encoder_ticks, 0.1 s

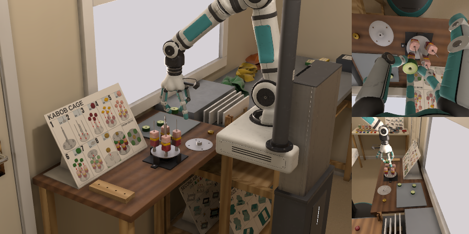R joints -5 4 128 0 48 -34, 452 37 1077, 0 0 -100, 77 63 0, 32, tips 0 -23 147, 104 -34 136, 14 20 147, -15 20 147, -103 -33 138. Torso joints 754. Base. Camera -640 1687 1918, 50 -76 -41, -84 -55 0
1987,2098,3500,2045,2592,1664,32,0,-23,147,104,-34,136,14,20,147,-15,20,147,-103,-33,138,754,0,0,2048

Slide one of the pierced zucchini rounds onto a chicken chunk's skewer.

1909,2096,3498,2052,2598,1738,17,0,-19,145,104,-34,136,13,18,146,-13,17,145,-107,-35,134,754,0,0,2048
